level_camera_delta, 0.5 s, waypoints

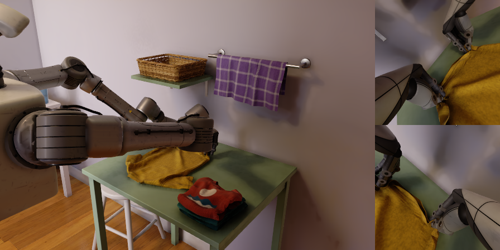R 87 628 1281, 0 100 -1, 54 1 84, 0, tips 18 46 134, 27 55 136, 5 53 136, -11 51 131. L -59 631 1382, 6 99 8, -90 9 -43, 0, tips 18 -48 133, 27 -54 136, 7 -59 136, -11 -51 132. Base. Camera 662, 0 36 93, 100 0 0

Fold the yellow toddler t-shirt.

R524505483496469507500t503528487i493481492m500489494r500500500 L500500500t503474487i493519491m499512494r500500500 B500500500
